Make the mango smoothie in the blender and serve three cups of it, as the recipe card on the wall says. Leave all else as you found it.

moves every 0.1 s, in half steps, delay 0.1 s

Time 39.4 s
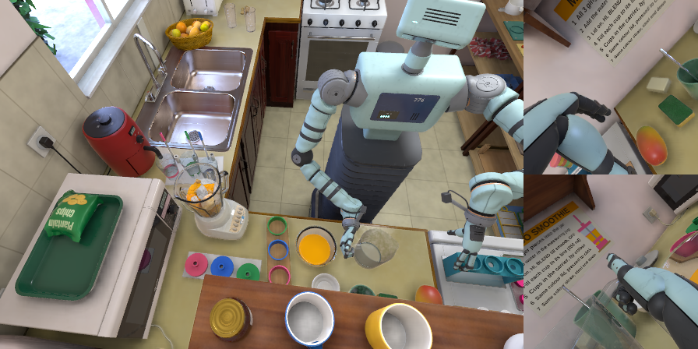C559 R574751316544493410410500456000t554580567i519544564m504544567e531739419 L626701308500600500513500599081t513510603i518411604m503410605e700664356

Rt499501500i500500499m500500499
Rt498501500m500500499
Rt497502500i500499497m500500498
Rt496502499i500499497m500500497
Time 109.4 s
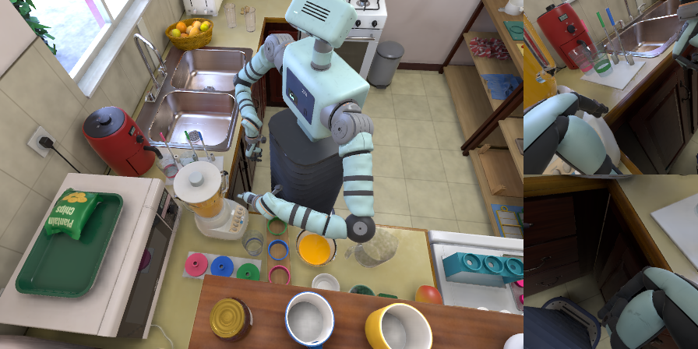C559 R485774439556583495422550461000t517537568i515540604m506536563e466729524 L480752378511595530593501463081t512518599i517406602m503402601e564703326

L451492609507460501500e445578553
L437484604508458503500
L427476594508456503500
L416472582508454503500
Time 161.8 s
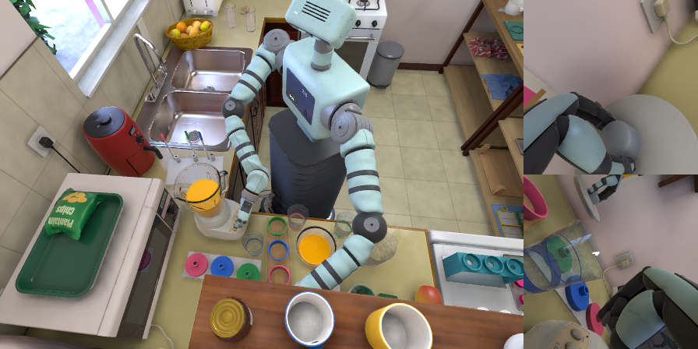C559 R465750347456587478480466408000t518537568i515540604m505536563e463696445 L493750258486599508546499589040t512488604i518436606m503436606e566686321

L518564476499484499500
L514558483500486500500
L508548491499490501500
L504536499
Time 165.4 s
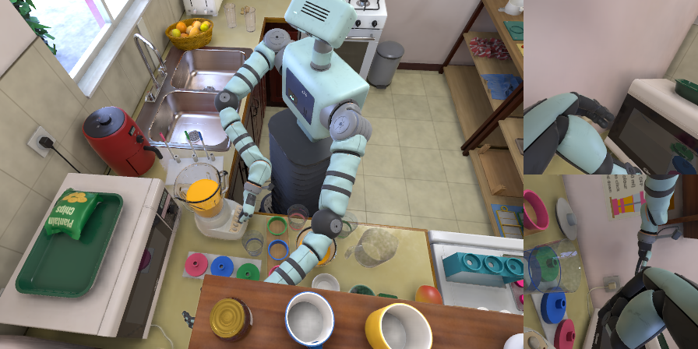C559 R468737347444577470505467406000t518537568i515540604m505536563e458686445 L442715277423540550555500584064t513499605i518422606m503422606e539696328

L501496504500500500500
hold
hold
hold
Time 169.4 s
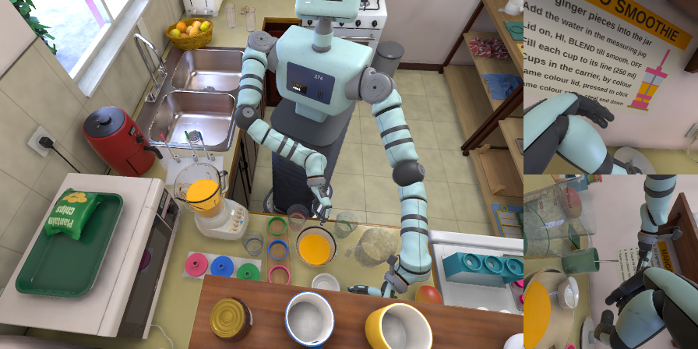C559 R539736348469577444555467423027t515524596i513576606m504551588e477686425 L553714274408540502502500600064t513499605i518422606m503422606e609697369

Rt497456489i504521488m500548496
Rt497477487i503510493
Rt501492492
Lt500503500i500498500m500498500
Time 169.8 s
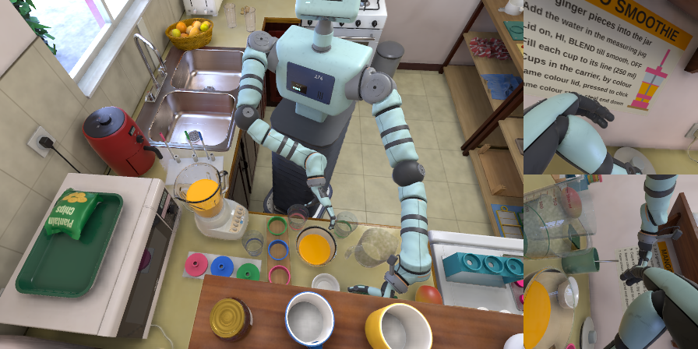C559 R539736348469577445555467423080t511470591i517608591m503609591e477686425 L553714274408540502502500600064t513499605i518422606m503422606e609697369

R493490506498500502500 L492492508498502500500t500508500i500492500m500492500
R483484506497500507500 L481490515498504502500t500513498i500487498m500487499
R467472508492498512500 L461484527497508507500t500516494i500484494m500483495
R451460509490498519500t500499500 L443474540496512511500t501517492i500484491m500485494
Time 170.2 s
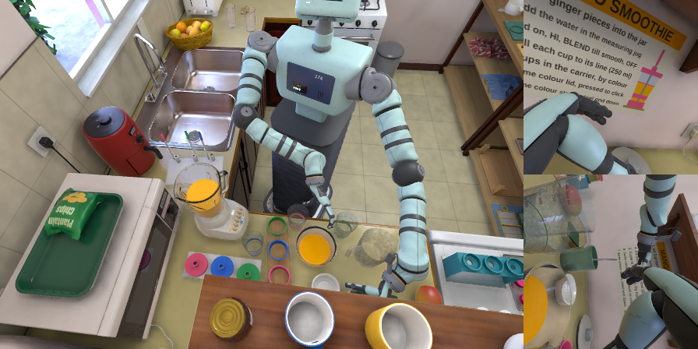C559 R537735348467576444556467424080t513469589i517609590m503610591e476685425 L552714275408539503503500600079t513506604i518414605m503415606e609697369

R437450512489498523500 L429464557495514513500t500517489i500484489m500483489
R429442512486498528500e450452507 L422460573495516513500t499515489i500484489m500485489
R425440513484498530500e453448509 L421458586497518513500i500489490m500489491
R425440513486498530500e452450513 L423458594499518513500t500505495
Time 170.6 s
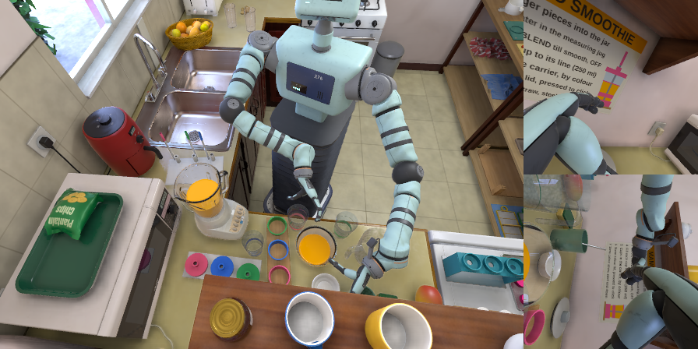C559 R521723350455562435564471428080t513468589i518609590m503610591e465677427 L534706289405530513515505599081t513528593i518394594m503393594e611702372

R422438516487498532500e447452520 L424466597501518512500
R418436517485500534500e450448524 L422472598503520512500
R408434521484500539500e451438528 L418478597503520512500
R403434524483500543500e451436536 L413488596502520510500
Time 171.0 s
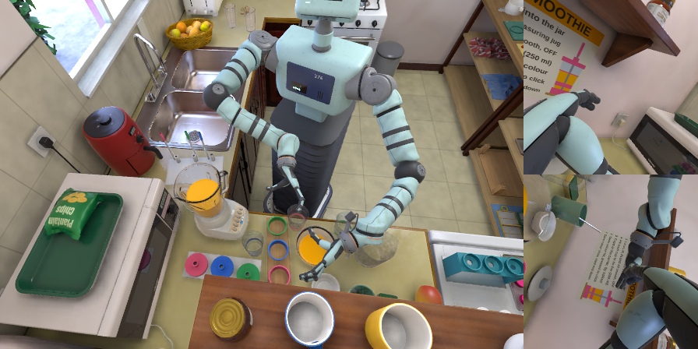C559 R503709352443541429571481432080t513468589i518609590m503610591e453666431 L517700310406521526528506596081t513531589i518390590m503390591e614704374

R400432527484500547500 L408496593502520510500
R396432528484502549500 L406504589502518510500
R394432530485504551500e453442556 L405514585500518510500
R395434534486504555500e460442558 L403522580500520508500
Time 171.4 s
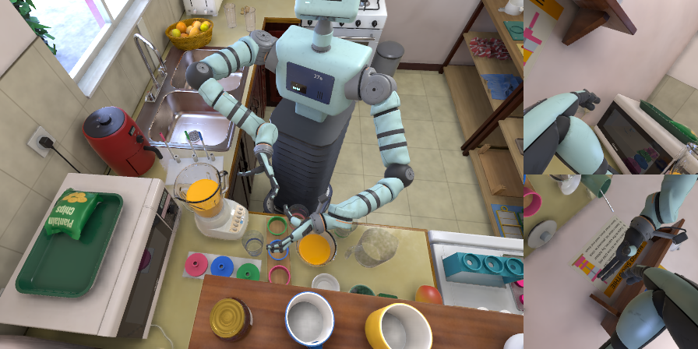C559 R480693358434510426575499433080t513468589i518609590m503610591e441652441 L497700330409514539540507591081t513531589i518390590m503390591e608709375

R397440536485504559500e463446562 L402530572502518508500
R396444538487504558500e466456565 L400538566502518508500
R398450540487506560500e471464562 L402544557502516508500
R403456541488508562500e478470556 L407546550500514508500
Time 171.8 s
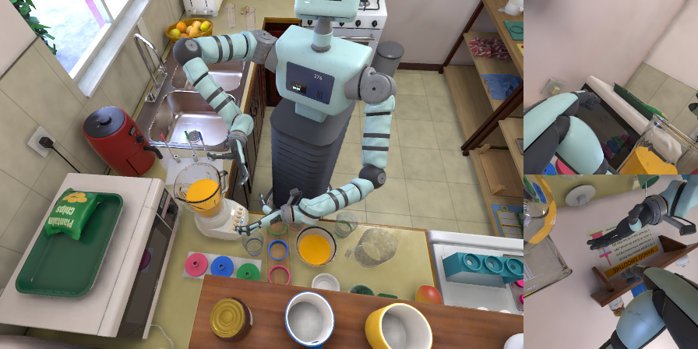C559 R460681365435477427569521431080t513468589i518609590m503610591e432640456 L478707344414508551551509585081t513531589i518390590m503390591e589718380

R408462539488508564500e477486552 L415548540499512506500
R416468538489508566500e468508557 L421550532499512506500
R428476533490508566500e463526556 L426548527499510506500
R437486529490508566500e466536551 L432548524501508504500
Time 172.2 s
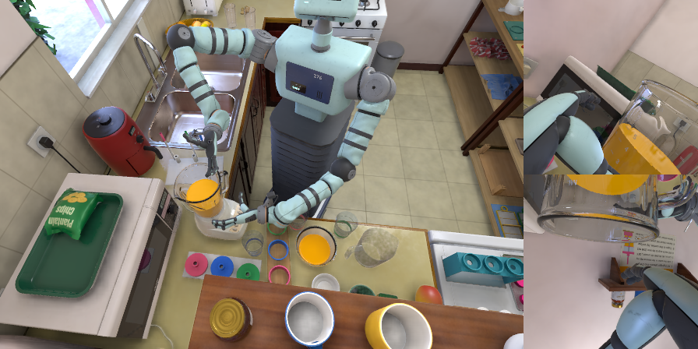C559 R438671374456438435545548425080t513468589i518609590m503610591e426636469 L456719354421502561560513579081t513531589i518390590m503390591e565722389

R446494525490508566500e474534539 L447538518500508502500
R456500522492508565500e480532529 L464528512498506500500
R463502519492506565500e485528522 L483514508498502500500
R465506518493506567500e488526517 L499504506e470452493
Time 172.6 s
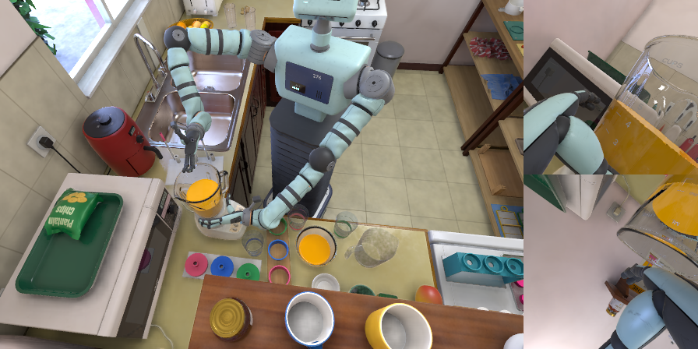C559 R426670380489420441513558420080t513468589i518609590m503610591e420643479 L444727358424500565565515575081t513531589i518390590m503390591e545708392

R467514516493508567500e490526510 Le487476497
R472522513492508565500e492528502
R476534510494508565500e493534495
R479542507495508567500e494536491
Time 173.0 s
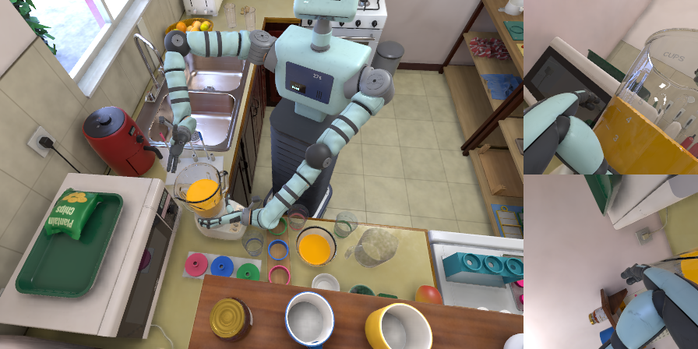C559 R420675383528421445480552417080t513468589i518609590m503610591e418649482 L444728358424500565564514575081t513531589i518390590m503390591e541701391

R488552501495508567500 L505496503
R497562495496508564500
R506570488498506562500e503546469
R513574485498504562500e505550466
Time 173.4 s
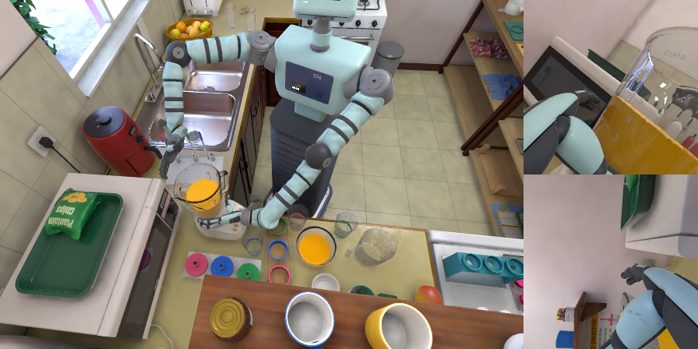C559 R418689382560443444453531417080t513468589i518609590m503610591e417657478 L444728358424500565564514575081t513531589i518390590m503390591e541701391

R518576479497504558500
R521578475498504552500
R527580473499502549500
R530578471500500545500
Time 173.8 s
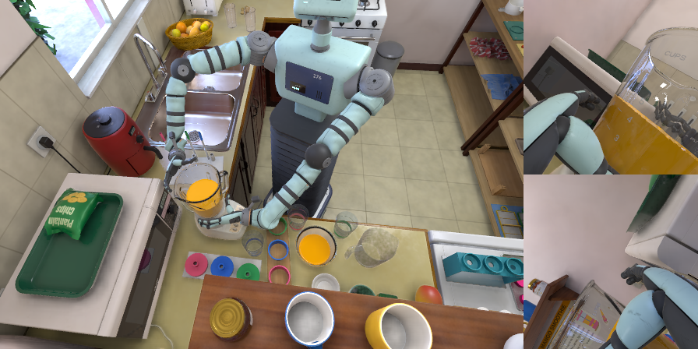C559 R422708377578472444443506418080t513468589i518609590m503610591e419668470 L444728358424500565564514575081t513531589i518390590m503390591e540701391

R530570471501500541500
R527562475500502535500e520546473
R521546483500502527500
R514526491500502516500
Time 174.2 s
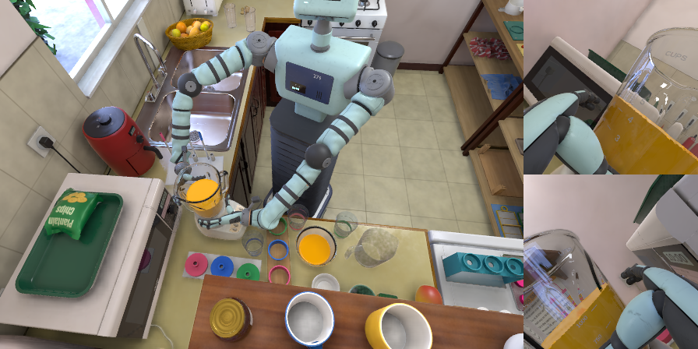C559 R427723372582493444443490418080t513468589i518609590m503610591e424678462 L444728358424500565564514575081t513531589i518390590m503390591e540701391

R507510496500500508500
hold
hold
R504496501
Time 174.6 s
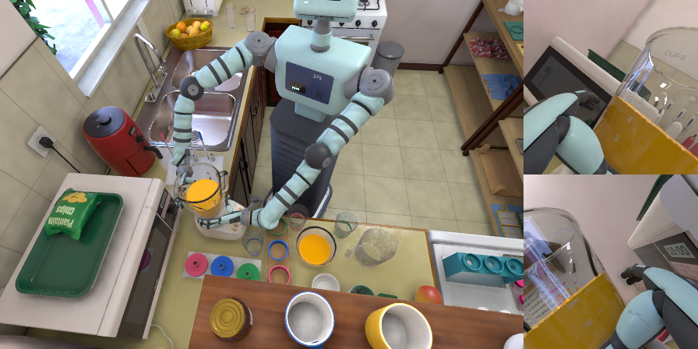C559 R429728370583500444444486418080t513468589i518609590m503610591e425681460 L444728358424500565564514575081t513531589i518390590m503390591e540700391

hold
hold
R506496501
R508496498
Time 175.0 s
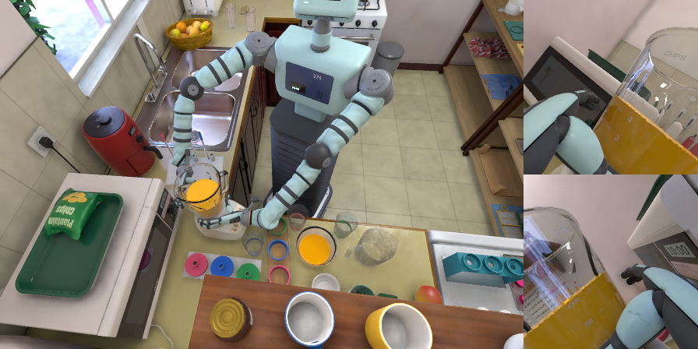C559 R429728370583500444444486418080t513468589i518609590m503610591e425681460 L444728358424500565564514575081t513531589i518390590m503390591e540701391

hold
R504496501
hold
hold
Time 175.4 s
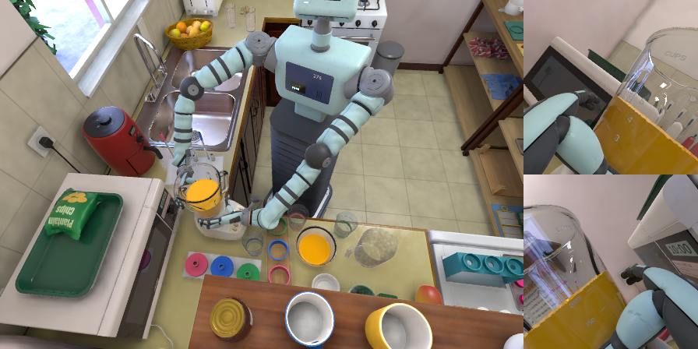C559 R429728370583500444444486418080t513468589i518609590m503610591e425681460 L444728358424500565564514575081t513531589i518390590m503390591e540701391

R508496498 L504494507e507516503
R513496495 L500494510e510524506
R519496494 L499494513e508520506
R522496491 L496494517e504516507
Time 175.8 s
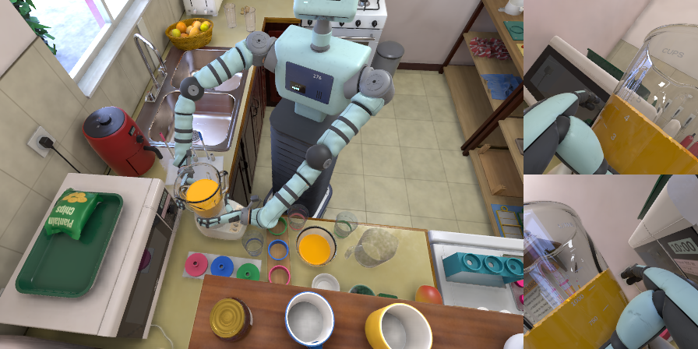C559 R431728369583500444444486418080t513468589i518609590m503610591e426681459 L443728359424500565564514575081t513531589i518390590m503390591e541703392

R524496490 L492494520e500510508
R525498492 L493496522e496504509
R525498492 L493496522e494502510
R525496492t497501500 L489494523e492498508
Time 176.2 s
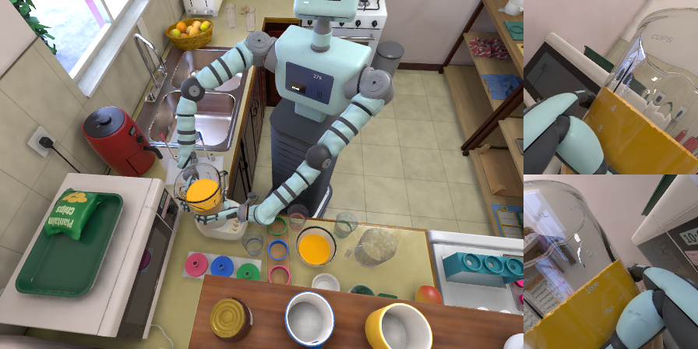C559 R435728367583500444444486418080t513468589i518609590m503610591e426681458 L441728362424500565564514575081t513531589i518390590m503390591e542706394

R522496491 L487496524e490496509
R522496489 L486496522
R520496489500502500500t500501500
Rt501500500 Lt499500499
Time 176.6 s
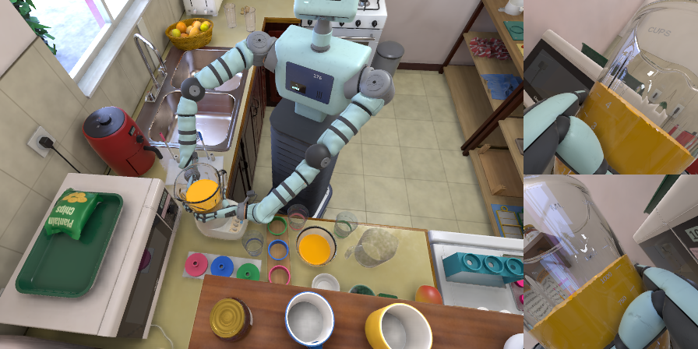C559 R437728366583500444445486418080t512469589i517612588m503610591e427680457 L440728364425501566566514574081t514531589i518390589m503390591e541705394

Ri501498502 L490494519500496502500
Ri501497502
Ri501496503
L491494516i501501501
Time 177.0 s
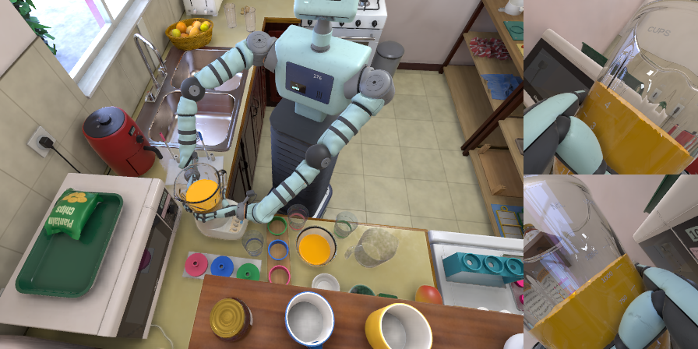C559 R437728367583500444445487418080t512469589i517612588m503610591e427680457 L440728364425501566566513574081t513531588i517389589m503390591e541706394

R520490489t501500500i501496504 L491490516
R520482489 L491482516
R520466489t502500500i501495504 L491466516t501500501
R520452489i502494505 L491452516i501502501
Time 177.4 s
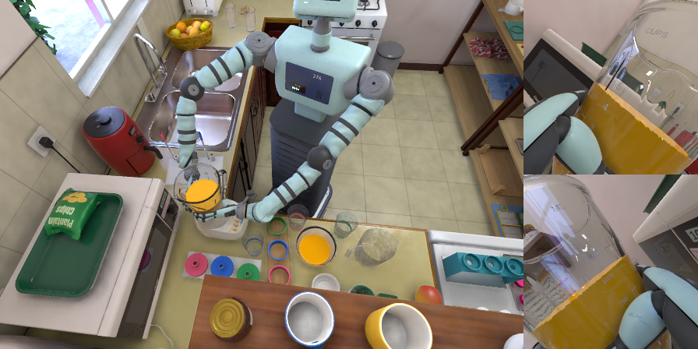C559 R437727366583500444445487418080t510469589i516612588m503610591e426679458 L440727364425501566565513575081t511531588i517389589m503390591e543709394

R524442490t505500500i504494505 L494442518
R531440491 L500440516
R547446483498500502500t505500500i505494505 L516444509498496502500i502502502
R563454471500498502500t506500500i505493505 L534452498500494500500t504500501
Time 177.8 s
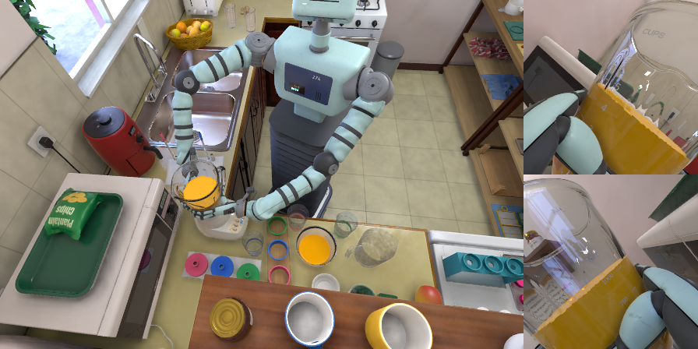C559 R437718365583499444445487418080t510469588i516612588m503610591e424672460 L441718363425500566565513575081t510531589i517389589m503390591e550713392

R581462461502498502500t506500501 L552462486502492500500i502503503e560510468
R595470458502498500500t507500501i504493505 L566468483504492499500t505500501e570508465
R603474464502496500500i504493505 L573474489503492497500t506500500
R605478474504496499500e528488461 L574480500502492498500
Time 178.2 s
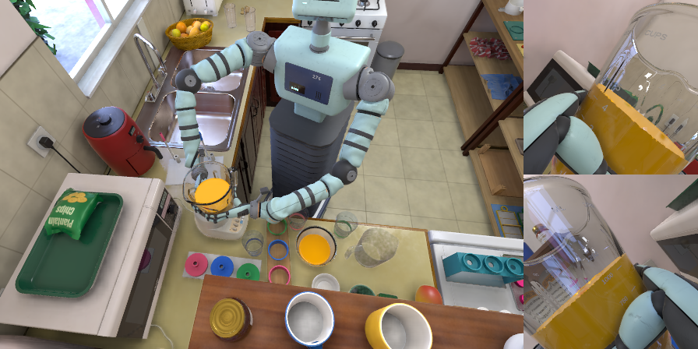C559 R451714359585499447448490415080t512469589i518611589m503610591e427668455 L455713357422499563562510578081t510531589i518389589m503390591e566717385

R607480482504498499500t506500500e531486458 L573482506503492497500t506500500i502504503
R606482486504498499500i503493505 L574484510503494497500t506500500
R606484488504496499500t506500500i503493506 L574486512503494497500
R606488490505496497500t506500500 L574488512505492497500t507500501i502505504
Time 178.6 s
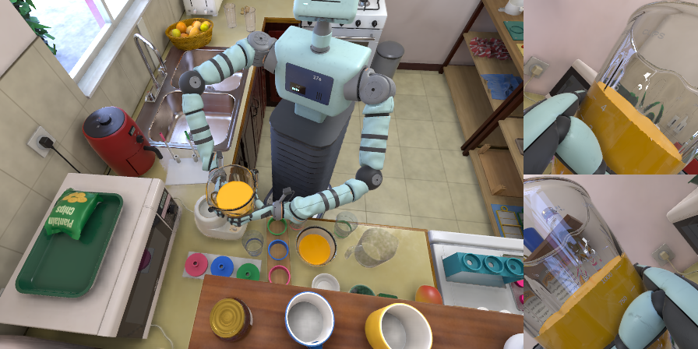C559 R470713356587499451451495413080t513469589i518611589m503610591e431665449 L474712354419499559559506581081t511531589i517389589m503390591e587718380

R607490494505498497500 L575490516507492496500
R608492498508498498500 L576492519507494496500
R609490500508496498500i503492505 L574494520507494494500t508500500i503505504
R609490500507496496500e542498462 L574494520507494494500
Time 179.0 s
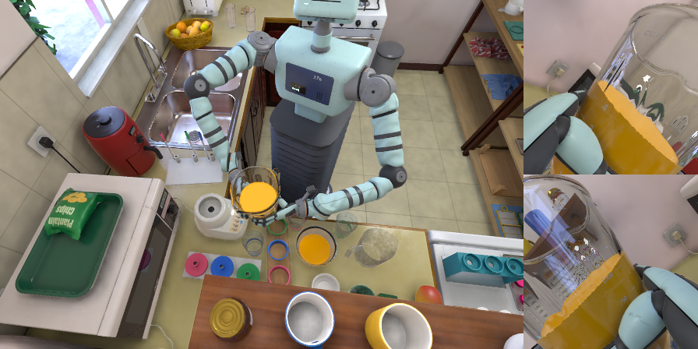C559 R489714356589499455455502411080t513469589i518611589m503610591e436666444 L493713354417499555555499583081t512531589i517389589m503390591e607717380

R607492502507496496500e548500458 L573494522509494494500i503506504
R606494505509496496500e550496460 L571496525509494494500
R605496509511496495500i503492506 L570498527511492493500t507500500i503506505
R603496511511496495500 L568498529513492493500i503506505
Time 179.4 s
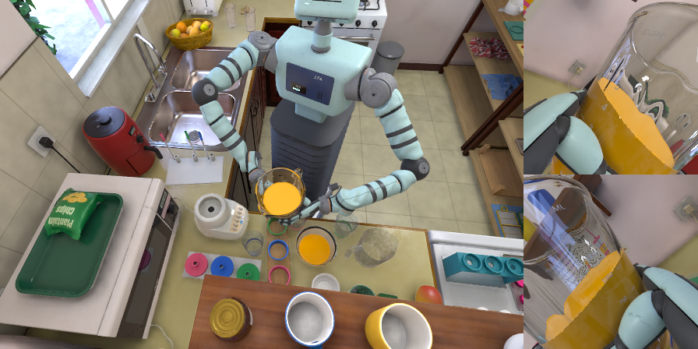C559 R509715357591498459459511409080t513469589i518610589m503610591e443666438 L513715356414499552552490585081t513531589i518389588m503390591e626713385

R602500514513498495500 L569500531513494493500i503507505
R602498514513498495500 L567500532513494493500
R600498514514496497500 L567500532513494493500
R600498514514496497500i502491506 L565500532513494493500t507500501i503507506e553474543
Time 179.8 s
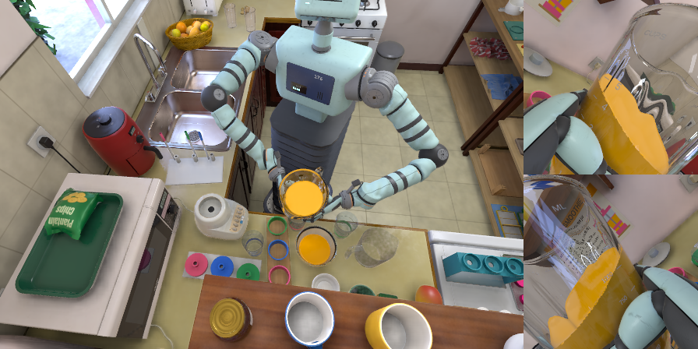C559 R528718360593497462464523410080t513469589i518611589m503610591e451668433 L531717359412497548547478585081t513531589i518389589m503390591e642708395

R596502517515498494500 L563504535514494491500e550476548
R595506519517496494500t504500500 L560506538516494490500i502508506e545480551
R591508522518496496500 L556508538517494492500e541480552
R589508523518498496500 L555510541517494492500i502509506e537480553
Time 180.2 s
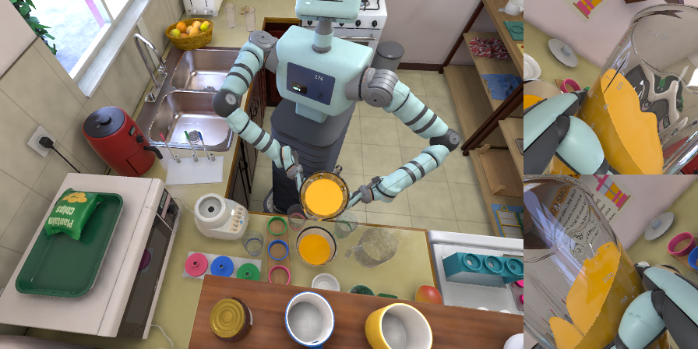C559 R545721365594497466470536412080t513469589i518610589m503610591e460670428 L549720363410496543542464583081t514531589i518388589m503390591e654704408

R587510523517498494500 L555512541516494490500i502509506e533478554
R585512524518496496500 L552514539516494490500t505500500i502509507e530474551
R580514525519496496500 L546516541518494490500e524480550
R574520526521496495500 L538520542520494489500i502510507e519482547
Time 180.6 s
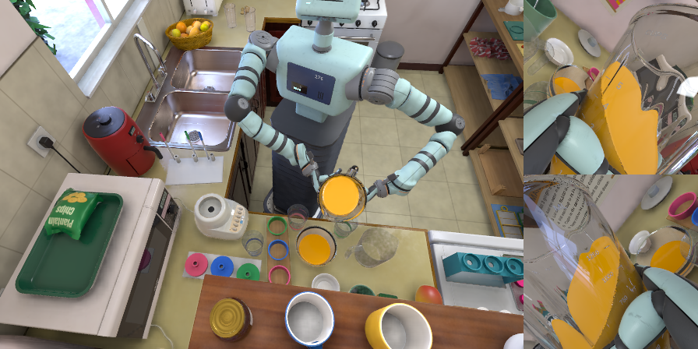C559 R561726370595496470476550417080t513469589i518610589m503610591e470674425 L564726369408495539536450579081t514531589i518388589m503390591e662701422

R564524530521496495500i503491507 L531524546520496489500e517476537
R559526532519498496500e540532497 L525528548518496490500t504500500i501511507e515474529
R554530531520498497500i503490507e530548503 L520528545519494492500e511486532
R551526527520496497500e528546506 L516526543519496492500e507492531
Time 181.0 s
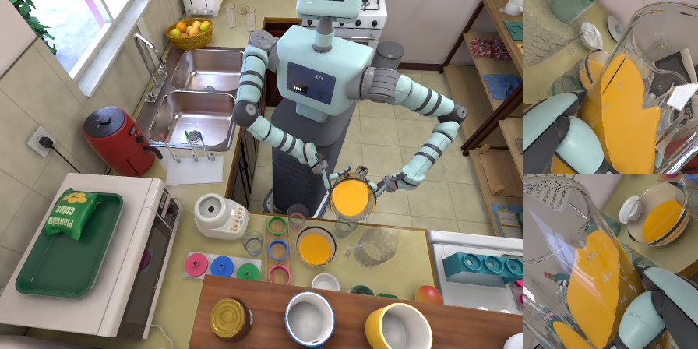C559 R571734377596495472482564426080t513469589i518611589m503610591e476680424 L575734376406495534530436571081t514531589i518389589m503390591e665698433

R542516521514496499500t503500500e530530503 L508516535512498491500i501511508
R534506513508498500500e529514500 L498506525506498492500t504500500i502512508
R524498505504500501500i503490507 L489498517503500495500
hold
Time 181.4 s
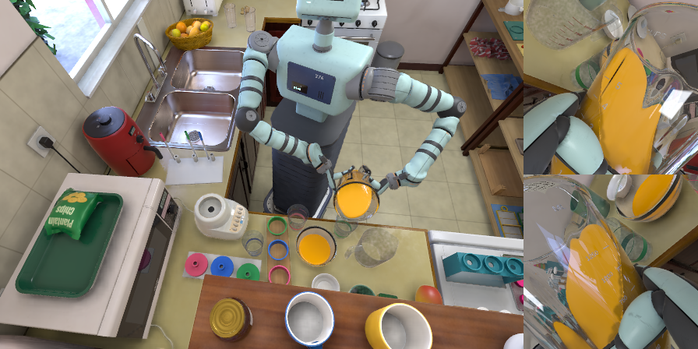C559 R576739381597495474486572432080t513469589i518611589m503610591e477690427 L580739380405494532526428565081t514531589i518389589m503390591e666697439

Li501512508
Rt503501500i503489507 Lt503500499i501513508
Lt503500500i501513509
Rt504501500 Lt503500500
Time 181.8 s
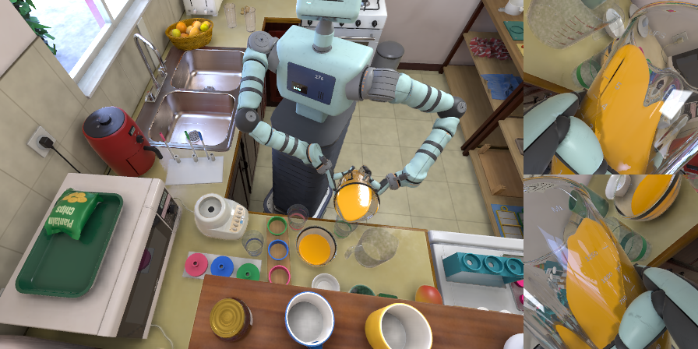C559 R576739381596495474486573433080t513469588i518610589m503610591e477690427 L580739380405494532526428564081t513531588i518389589m503390591e666697439

Li501513509
L482488512
Rt505501501 Li501514509
hold
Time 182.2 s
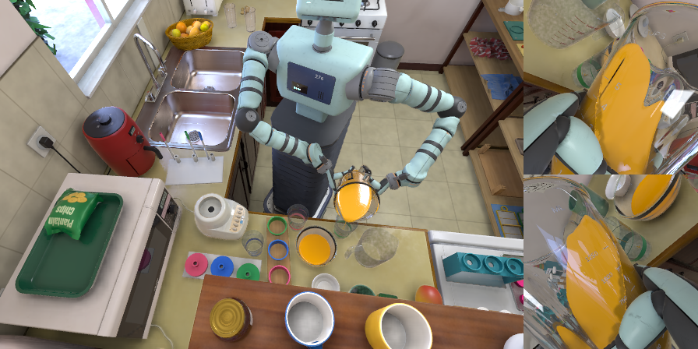C559 R577739381596495474486572433080t513468588i518610589m503610591e477690427 L580739380405494532526428564081t513531588i518389589m503390591e666696439

R516486500 L482484512
R519478504494500501500t504501501 L483478516493500495500i501515509
R520474506494500499500i502489507e514504499 L484474520
R518476506496502499500e514504499 L484476518495502495500
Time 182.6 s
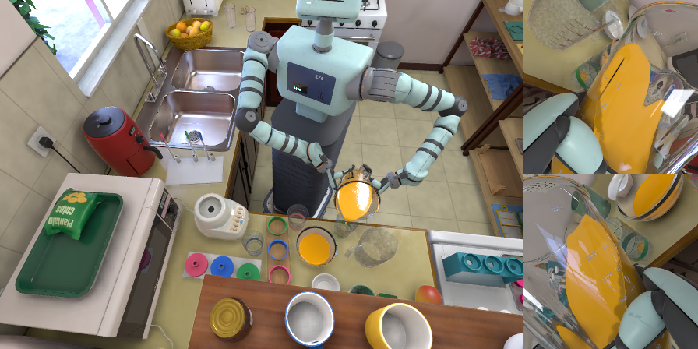C559 R577738382597494475486571431080t513468588i518610589m503610591e477690427 L581738381405496532525429565081t513531588i518389589m503390591e667695439

R517480504498502500500e516502498 L481480515i500515509
R516484500500500500500t504502501e518498496 L482482512499500496500
R516486498502500502500e519496496 L482486512501500496500
R516486498502500502500e518498496 L482488512502500498500
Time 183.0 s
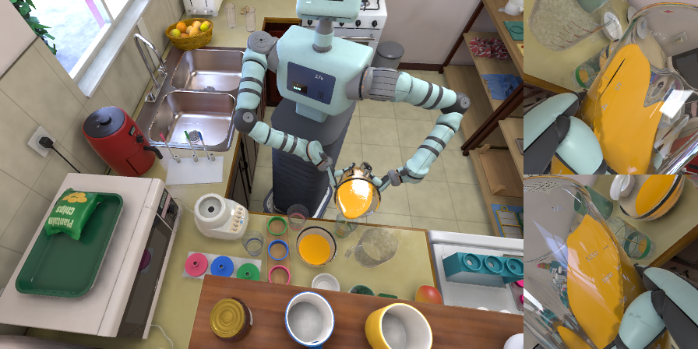C559 R577736383596492474487572431080t513468588i518610589m503610591e475693428 L581736382405497532524428565081t513531588i518389589m503390591e668693440

R516484498502500502500e519494494 L482484512502500498500
R516486500502502502500t505502502i502488508e521494493
R516486500502502502500e519498496 L480486513501502496500i501515510
R516486498502500502500e519496494 L480484513e500490490
